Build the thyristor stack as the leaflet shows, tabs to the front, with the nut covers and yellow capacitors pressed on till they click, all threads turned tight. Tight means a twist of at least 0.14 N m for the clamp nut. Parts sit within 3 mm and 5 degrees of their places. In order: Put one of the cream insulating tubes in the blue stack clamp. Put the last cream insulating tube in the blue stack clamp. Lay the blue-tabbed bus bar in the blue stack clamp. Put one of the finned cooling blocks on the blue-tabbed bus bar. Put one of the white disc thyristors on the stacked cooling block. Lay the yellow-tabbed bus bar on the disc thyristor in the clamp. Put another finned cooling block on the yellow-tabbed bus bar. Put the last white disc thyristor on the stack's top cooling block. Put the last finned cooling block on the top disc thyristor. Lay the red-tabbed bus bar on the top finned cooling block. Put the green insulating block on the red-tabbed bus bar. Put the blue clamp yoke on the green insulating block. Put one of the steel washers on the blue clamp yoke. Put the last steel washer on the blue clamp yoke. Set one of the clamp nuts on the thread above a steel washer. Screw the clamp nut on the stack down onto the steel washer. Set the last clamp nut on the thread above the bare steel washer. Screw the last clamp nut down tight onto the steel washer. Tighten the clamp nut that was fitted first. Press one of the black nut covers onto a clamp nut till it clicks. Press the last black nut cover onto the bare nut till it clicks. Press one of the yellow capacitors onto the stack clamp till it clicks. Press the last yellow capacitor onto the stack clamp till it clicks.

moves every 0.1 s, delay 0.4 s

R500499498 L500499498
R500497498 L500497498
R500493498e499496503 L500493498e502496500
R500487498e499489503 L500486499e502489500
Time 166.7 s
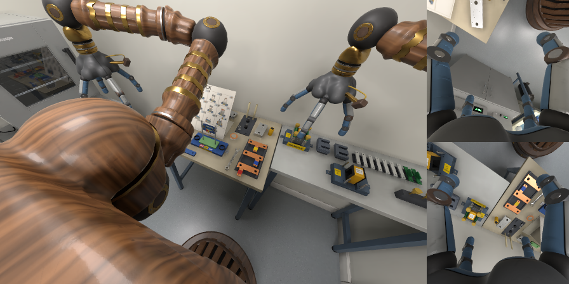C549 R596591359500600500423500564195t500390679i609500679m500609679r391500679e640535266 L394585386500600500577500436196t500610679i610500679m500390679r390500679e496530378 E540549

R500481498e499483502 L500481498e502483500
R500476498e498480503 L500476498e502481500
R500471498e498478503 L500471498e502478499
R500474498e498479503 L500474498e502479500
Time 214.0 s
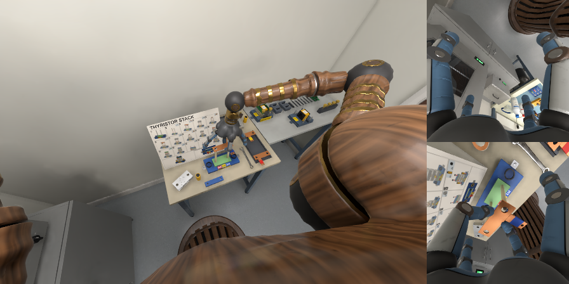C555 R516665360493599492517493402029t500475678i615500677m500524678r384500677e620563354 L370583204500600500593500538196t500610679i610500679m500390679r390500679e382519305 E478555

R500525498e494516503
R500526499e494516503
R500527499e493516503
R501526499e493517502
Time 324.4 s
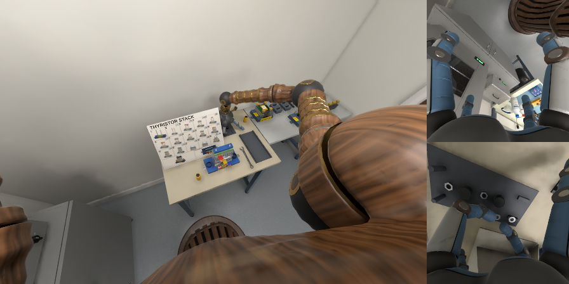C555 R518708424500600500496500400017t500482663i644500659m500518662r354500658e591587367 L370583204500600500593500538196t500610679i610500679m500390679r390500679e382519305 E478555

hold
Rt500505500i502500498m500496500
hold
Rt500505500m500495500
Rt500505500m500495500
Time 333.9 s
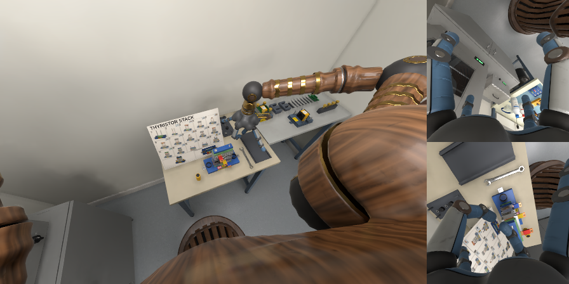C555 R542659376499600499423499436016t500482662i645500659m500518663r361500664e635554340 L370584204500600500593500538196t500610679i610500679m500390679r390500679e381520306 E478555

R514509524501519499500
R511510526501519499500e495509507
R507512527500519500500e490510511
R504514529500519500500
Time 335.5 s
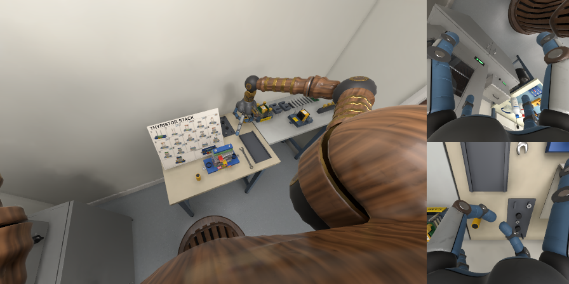C555 R550684427499600498411500546016t500482662i645500659m500518663r354500657e615578356 L370584204500600500593500538196t500610679i610500679m500390679r390500679e382520305 E478555

R463516473501505500500
R469514470501502500500e491507503
R478511475501501500500e493506502
R489506485
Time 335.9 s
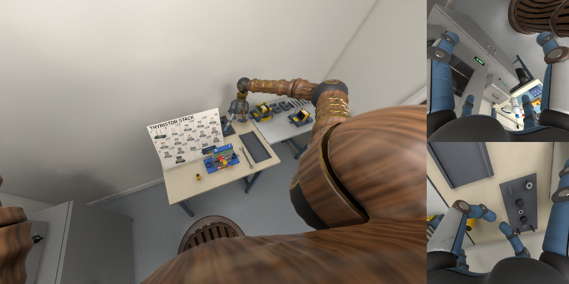C555 R539693433498600498426500567016t500482662i645500659m500518663r354500657e604585362 L370583204500600500593500538196t500610679i610500679m500390679r390500679e382519305 E478555

hold
R500500499
hold
hold
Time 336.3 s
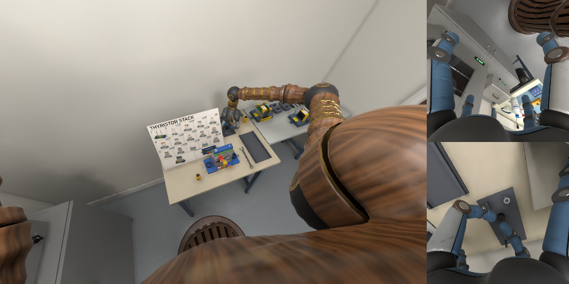C555 R527699422499600499428500570016t500482662i645500659m500518663r354500657e603587362 L370584204500600500593500538196t500610679i610500679m500390679r390500679e382519305 E478555

hold
R496505493
R491512487
R491516487
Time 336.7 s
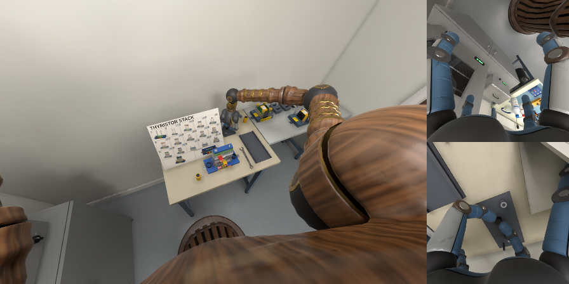C555 R527699422499600499428500570016t500482662i645500659m500518663r354500657e602588362 L370584204500600500593500538196t500610679i610500679m500390679r390500679e382519305 E478555

R493515491
R496512494
R499509497
R501504499
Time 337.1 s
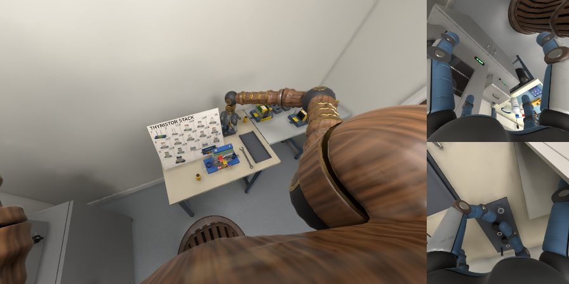C555 R524704418499600499428500570016t500482662i645500659m500518663r354500657e602591362 L370584204500600500593500538196t500610679i610500679m500390679r390500679e382519305 E478555

R500501499
hold
hold
Rt500502500m500497500
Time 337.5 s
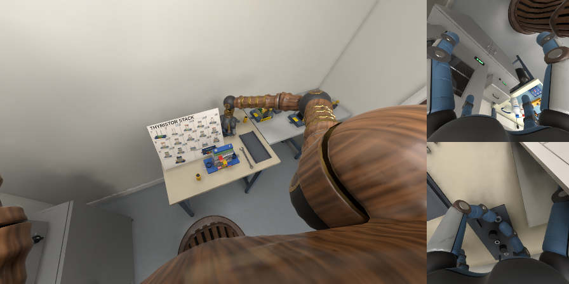C555 R523709417498600499428500570016t500482662i645500659m500518663r354500657e601594361 L370584204500600500593500538196t500610679i610500679m500390679r390500679e382519305 E478555

Rt500505500m500495500
Rm500495500
Rt500505500m500495500
Rt500500499m500499500
Rt500502498i500501500m500496497r503500502
Rt500503497i496500504m500495495r507500506
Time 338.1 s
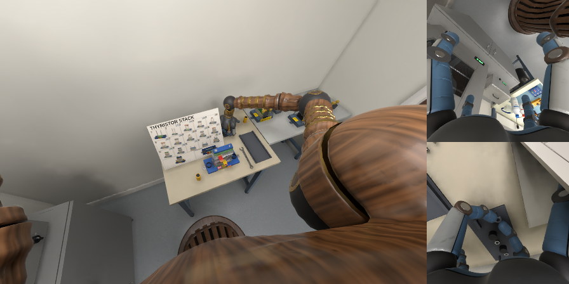C555 R523709417498600499428500570008t500486663i645500659m500514663r354500657e600594362 L370584204500600500593500538196t500610679i610500679m500390679r390500679e382519305 E478555

Ri492500506m500495496r508500506
Ri491500507r508500506
Ri492500506r508500506
Ri492500505r508500505
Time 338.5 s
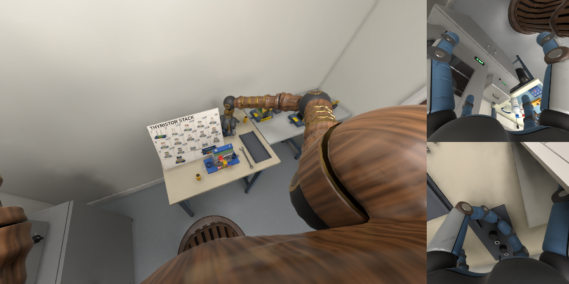C555 R523709417498600499428500570008t500486663i644500660m500513663r357500660e600594362 L370584204500600500593500538196t500610679i610500679m500390679r390500679e382519305 E478555

R500498499i492500505r508500505
R500493499i494500504r508500505
R502486501i493500504r506500504
R508475507r506500504
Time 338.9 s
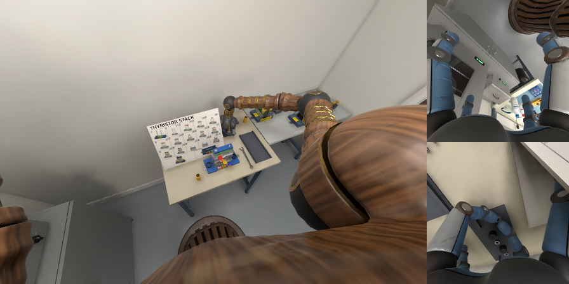C555 R523709417498600499428500570008t500486663i633500668m500513663r367500667e600594362 L370584204500600500593500538196t500610679i610500679m500390679r390500679e382519305 E478555

R515468516
R526471525500499500500i497500501r504500502e505482502
R534477530500498500500
R538479527500498500500
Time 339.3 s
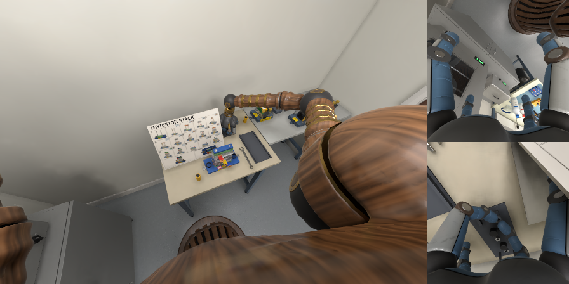C555 R524703419499600499428500570008t500486663i624500673m500513663r376500673e602591361 L370584204500600500593500538196t500610679i610500679m500390679r390500679e382519305 E478555

R540479517500498499500
R538474496501497499500e525483488
R531469475501497500500e534476482
R524468462501497500500e536474478
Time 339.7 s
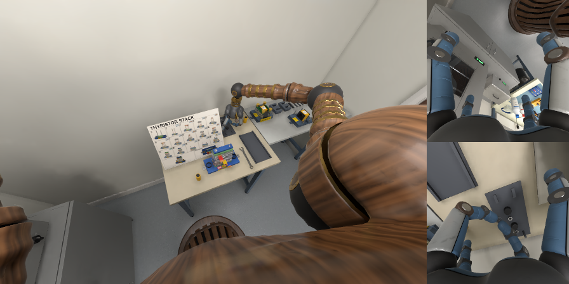C555 R538692430498600499427500568008t500486663i621500674m500513663r380500675e607585361 L370584204500600500593500538196t500610679i610500679m500390679r390500679e382520305 E478555

R518469456500497499500
R513471454499497499500
R509473454499498500500
R505474452499498500500e523480478 Le503503504
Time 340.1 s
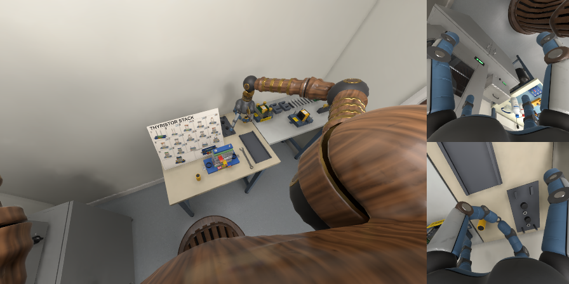C555 R552680423499600500424499565008t500486663i621500674m500513663r380500675e621574352 L370583203500600500593500538196t500610679i610500679m500390679r390500679e381519305 E478555

R501474451499497500500e518479481
R493476450499497500500e514483484
R485479450499498500500e509486489
R475483453499498499500e499489501
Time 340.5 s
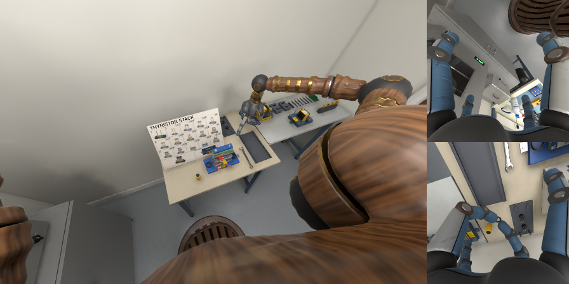C555 R557668404500600501421499562008t500486663i621500674m500513663r380500675e634565341 L370583204500600500593500538196t500610679i610500679m500390679r390500679e382520305 E478555

R467487458499498499500e492495510
R459492463499498500500e484500519
R455498466e477506526
R455504469499499500500e472511530
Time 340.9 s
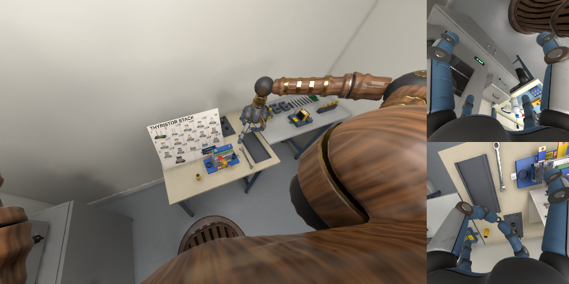C555 R551659384500600501419500559008t500486663i621500674m500513663r380500675e639558336 L370583204500600500593500538196t500610679i610500679m500390679r390500679e381520306 E478555

R457511471e471515530
R465516478499499501500
R476517486500499501500
R489511493
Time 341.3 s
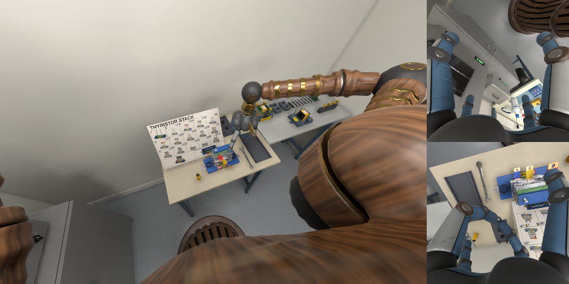C555 R534658369501600501418500557008t500486663i621500674m500513663r380500675e631560345 L370584204500600500593500538196t500610679i610500679m500390679r390500679e382520306 E478555

R497503497
hold
hold
R501500499
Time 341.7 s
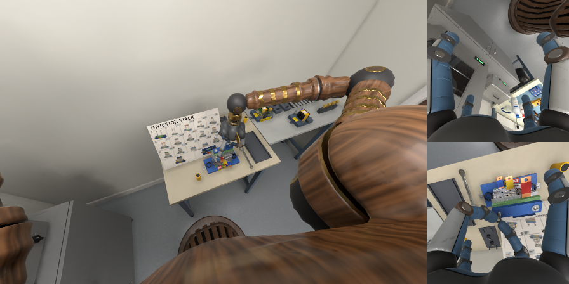C555 R523665363501600500417500556008t500486663i621500674m500513663r380500675e623566352 L370584204500600500593500538196t500610679i610500679m500390679r390500679e382519305 E478555

R500501498
R500503498
R500503499
R500503499
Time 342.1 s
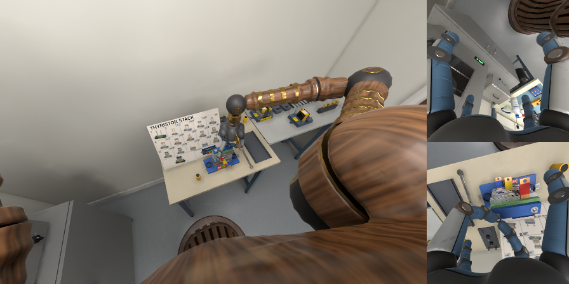C555 R523665363500600500417500556008t500486663i621500674m500513663r380500675e623567352 L370584204500600500593500538196t500610679i610500679m500390679r390500679e382519305 E478555

R500504499
R500505499
R500506499
hold
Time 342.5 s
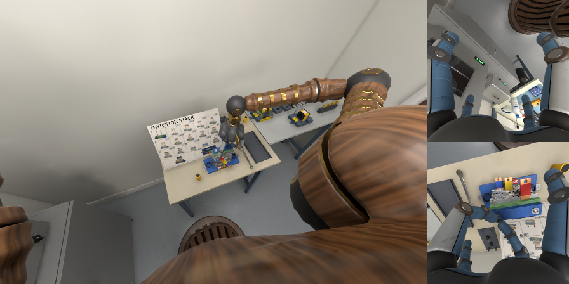C555 R523666363500600500417500556008t500486663i621500674m500513663r380500675e623568352 L370584204500600500593500538196t500610679i610500679m500390679r390500679e382520305 E478555

hold
Rt500504497m500495498
hold
Rt500503498m500496498
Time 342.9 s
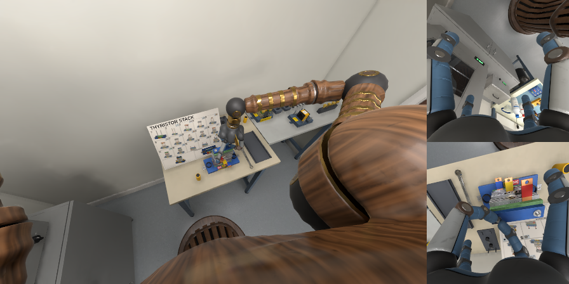C555 R523669363500600500417500556008t500486663i621500674m500513663r380500675e622569352 L370584204500600500593500538196t500610679i610500679m500390679r390500679e382520305 E478555

Rt500501499m500499498
Rt500499500m500500499
Rt500498500m500501499
Rt500497501m500502500
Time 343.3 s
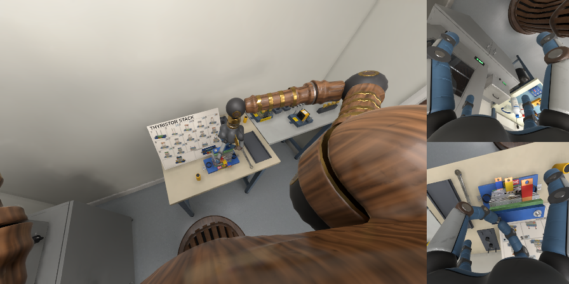C555 R523669363500600500417500556008t500486663i621500674m500514664r380500675e622569352 L370584204500600500593500538196t500610679i610500679m500390679r390500679e382519305 E478555

Rt500494500i508500496m500506500r492500495
Ri516500490m500506500r485500491
Ri519500488m500505500r481500488
Ri514500490r484500489
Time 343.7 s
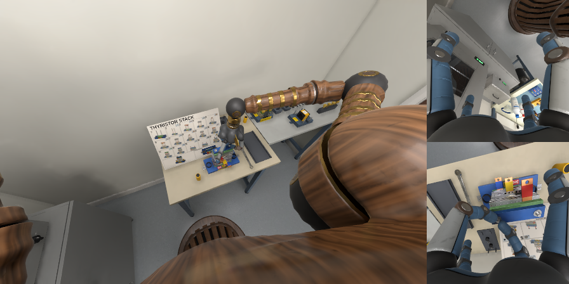C555 R523669363500600500417500556010t500484663i621500674m500514663r380500675e622569352 L370584204500600500593500538196t500610679i610500679m500390679r390500679e382520305 E478555

Ri510500493r490500492
Ri506500495r494500495
hold
Rr498500498
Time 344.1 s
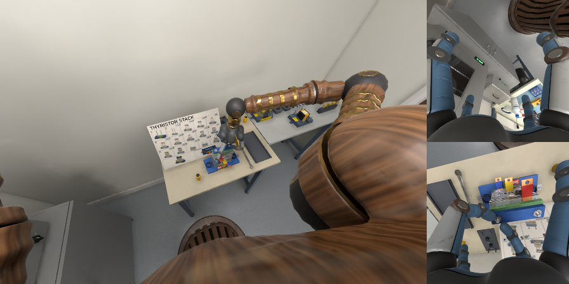C555 R523669363500600500417500556021t500479663i640500663m500520663r361500663e622569352 L370584204500600500593500538196t500610679i610500679m500390679r390500679e382520305 E478555

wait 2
R500485499m500499500
R502472499500499500500t500502499i498500502m500496498r503500503e501480500 Le502503503
R512474502500494499500t500502500i500500499m500498500r499500500
R523485506500488500500t500501500i500500499m500498499r499500500
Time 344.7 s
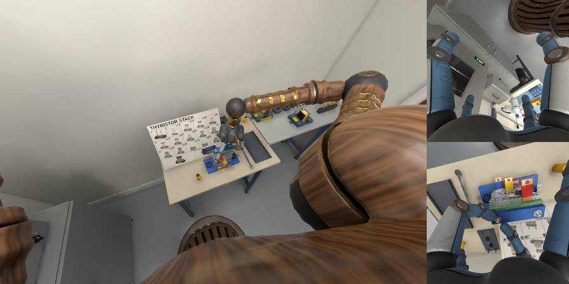C555 R523669363500600500417500556021t500479663i646500658m500521663r355500658e622569352 L370584204500600500593500538196t500610679i610500679m500390679r390500679e382520305 E478555

R533495512500484500500t500502499i497500502m500496498r505500504
R539502517500482500500t500501500i503500497m500499500r501500500
R539507521499482500500t500502499i503500497m500497499r501500500e518493480
R535510524500481500500t500500501i507500494m500501502r493500494e514495484
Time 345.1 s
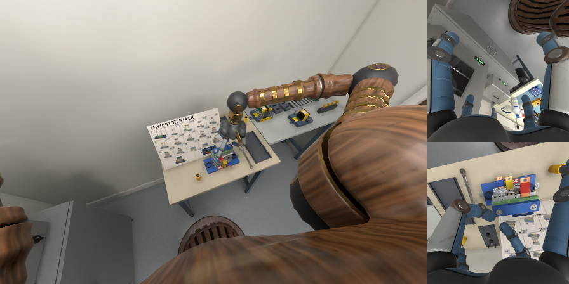C555 R526660364501600500414500551018t500481662i644500659m500518662r355500658e627561349 L370584204500600500593500538196t500610679i610500679m500390679r390500679e382520305 E478555

R529513528500481500500r493500494e508500491
R524514532500481499500m500502501r492500493e500502500
R517517535501481499500i504500496r497500497e494506507
R509518537501481500500e490510512
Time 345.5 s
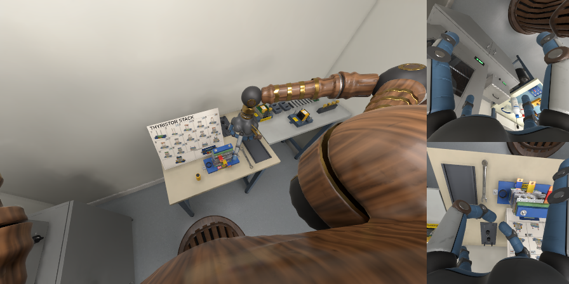C555 R542661372500600500403500526013t500483662i639500663m500516661r361500664e636557339 L370583204500600500593500538196t500610679i610500679m500390679r390500679e381519306 E478555

R503518538501481500500e485512517
R497518538501481500500i504500496
R492518538501481500500i503500497
R489518537501481499500
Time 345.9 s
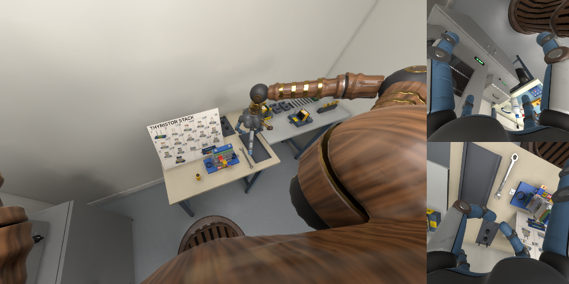C555 R551668387500600499400500497016t500482663i644500659m500518663r354500658e635560340 L370584204500600500593500538196t500610679i610500679m500390679r390500679e382520306 E478555

R485518536502481499500e471515525
R481518535502481500500i503500497e470515524
R478517533501481500500e468516523
R475517532501481500500e463518524
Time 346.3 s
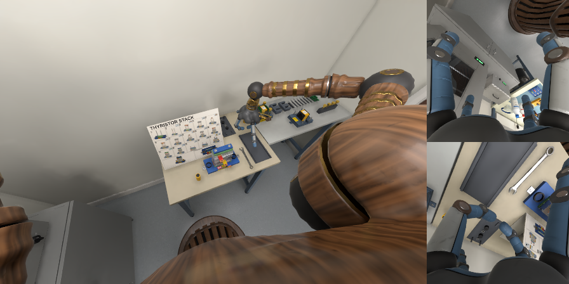C555 R550677404500600499405499468016t500482663i642500661m500518663r354500657e626567349 L370584204500600500593500538196t500610679i610500679m500390679r390500679e381520305 E478555

R472517530501481500500i503500497e461519523
R471518528501481500500e460519521
R470519526502481500500i503500497e460518519
R469519524502481500500i503500497e460519516
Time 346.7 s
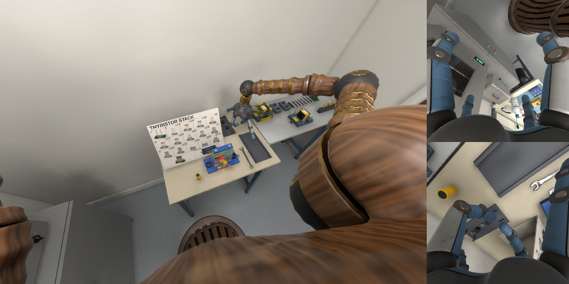C555 R542685420500600499418499442016t500482663i641500662m500518663r354500657e613573359 L370583204500600500593500538196t500610679i610500679m500390679r390500679e381519305 E478555

R473521519501483500500i506500494e463520512
R480520513501486500500e468519509
R489512506502492500500e481511505
hold
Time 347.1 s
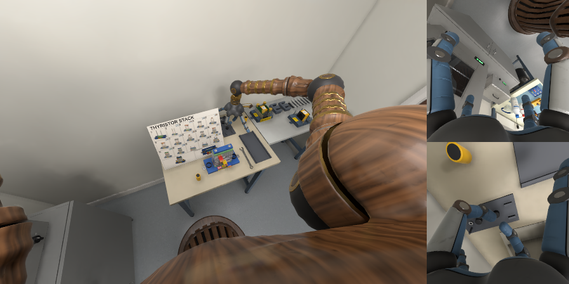C555 R530694432500600499438499421016t500482663i639500663m500518663r354500657e596581366 L370584204500600500593500538196t500610679i610500679m500390679r390500679e382519305 E478555

hold
hold
hold
hold
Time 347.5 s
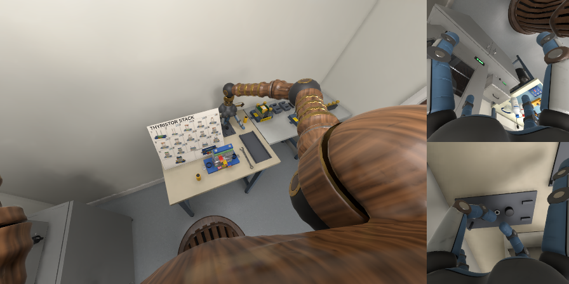C555 R524701437501600499452500412016t500482663i640500663m500518663r354500657e589586368 L370584203500600500593500538196t500610679i610500679m500390679r390500679e382519304 E478555

R499500499
R498499499
hold
hold
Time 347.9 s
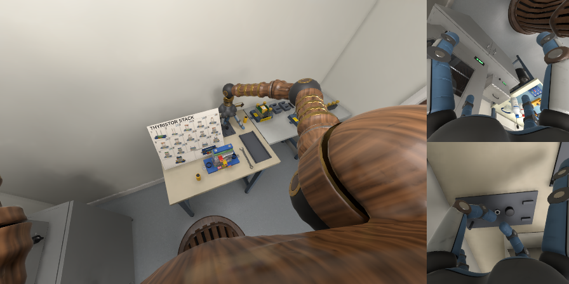C555 R523701437500600500452500412016t500482663i640500663m500518663r354500657e589586369 L370584204500600500593500538196t500610679i610500679m500390679r390500679e382519305 E478555

R500499499
hold
R500491499
R500477499
